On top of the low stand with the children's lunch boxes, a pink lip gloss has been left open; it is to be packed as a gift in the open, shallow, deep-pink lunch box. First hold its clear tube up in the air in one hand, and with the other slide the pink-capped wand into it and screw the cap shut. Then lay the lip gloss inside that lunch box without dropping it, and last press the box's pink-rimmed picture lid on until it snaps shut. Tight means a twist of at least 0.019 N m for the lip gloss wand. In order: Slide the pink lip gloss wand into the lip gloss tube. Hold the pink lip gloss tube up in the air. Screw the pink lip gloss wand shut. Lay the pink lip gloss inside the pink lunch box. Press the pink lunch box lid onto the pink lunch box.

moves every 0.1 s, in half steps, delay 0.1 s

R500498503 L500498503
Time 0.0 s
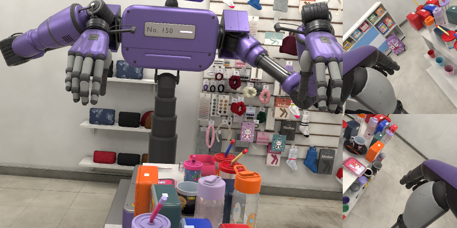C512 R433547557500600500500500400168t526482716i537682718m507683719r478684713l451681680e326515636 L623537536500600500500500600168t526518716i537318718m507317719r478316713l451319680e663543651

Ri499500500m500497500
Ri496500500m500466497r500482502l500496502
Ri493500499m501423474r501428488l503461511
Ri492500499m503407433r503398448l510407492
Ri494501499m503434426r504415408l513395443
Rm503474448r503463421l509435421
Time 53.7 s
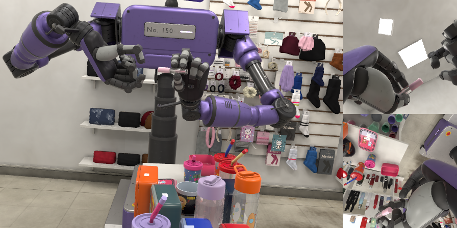C512 R476521548598500483505595531019t529550695i529614698m511576629r483571615l463569604e331527637 L506520545483489402498599490014t527439717i541399719m511399718r482425598l461427589e634569651

Rt498457523i502546523m497533568
Rt498442516i509558514m496586580
Rt498452503i508536503m497600555
Ri510518497m503570518
Rt500490498i506506499m504530501
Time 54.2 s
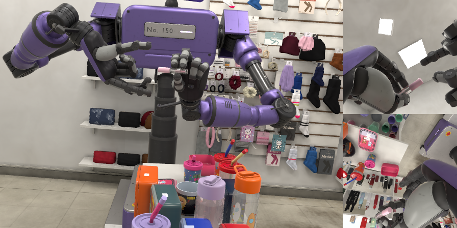C512 R477521548598501483505595531148t527491719i536676720m507654719r483571615l463569604e331527637 L506521545483489402498599490014t527439717i541399719m511399718r482425598l461427589e634569651

hold
Rt500499500m501503500 Lr500499499
Lr501499499
Ri500501500 Lt499487496i500505498
Lr499500500
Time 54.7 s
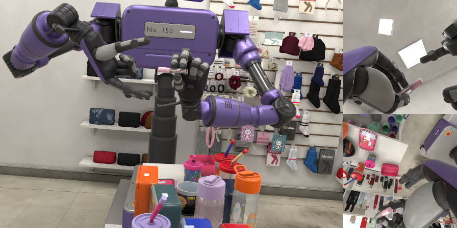C512 R476521548598501483505595531168t527481716i542682718m511683720r483571615l463569604e331527637 L506521545483489402498599490014t527439717i541399719m511399718r483424598l461427589e634569651

hold
hold
hold
hold
hold
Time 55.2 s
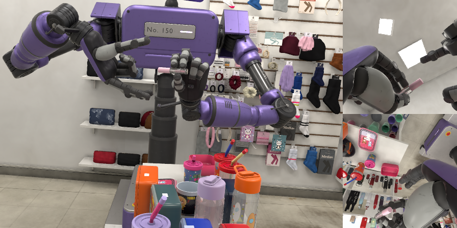C512 R476521548598501483505595531168t527481716i542683718m511683720r483571615l463569604e331527637 L506520545483489402498599490014t526439717i541399718m511399719r482425598l461427589e634569651

hold
hold
hold
hold
hold
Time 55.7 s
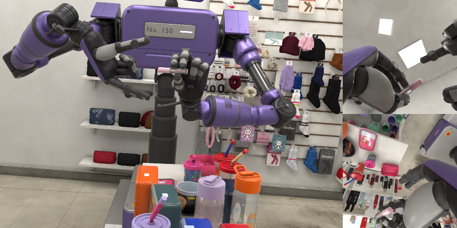C512 R476521548598501483505595531168t527481716i542683718m511683720r483571615l463569604e331527637 L506520545483489402498599490014t526439717i541399718m511399719r482425598l461427589e634569651

hold
hold
hold
hold
hold
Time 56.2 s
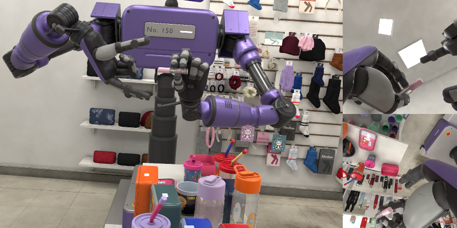C512 R476521548598501483505595531168t527481716i542683718m511683720r483571615l463569604e331527637 L506520545483489402498599490014t526439717i541399718m511399719r482425598l461427589e634569651

hold
hold
hold
hold
hold
